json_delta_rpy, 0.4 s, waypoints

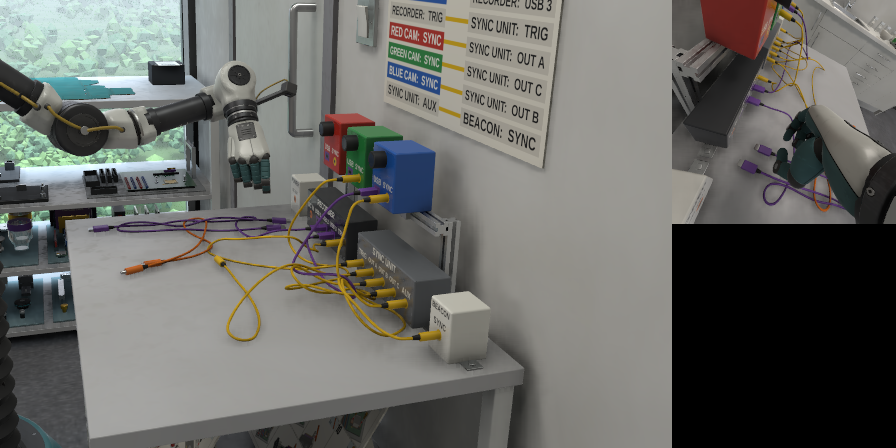R 565 -426 74, 18 -7 -98, -49 -87 -3, 4, tips 18 33 106, 18 62 108, 6 43 74, -10 40 66, -22 39 60. Base. Camera -246 -1630 494, 60 73 -31, 78 -63 3

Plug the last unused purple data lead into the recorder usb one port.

{"arm": {"position": {"x": -8.3, "y": 0.1, "z": -36.9}, "rotation": {"roll": 3.7, "pitch": 1.5, "yaw": 0.7}, "grip": 0.07, "thumb": {"thumb_x": 0.0, "thumb_y": -2.0, "thumb_z": 0.0}, "index": {"index_x": 0.0, "index_y": 1.0, "index_z": 0.0}, "middle": {"middle_x": 0.0, "middle_y": 0.1, "middle_z": 0.2}, "ring": {"ring_x": 0.0, "ring_y": -0.1, "ring_z": 0.0}, "little": {"little_x": 0.3, "little_y": 0.7, "little_z": -0.1}}, "base": {"forward": 0.0, "left": -0.1, "turn_left": 0.0}}
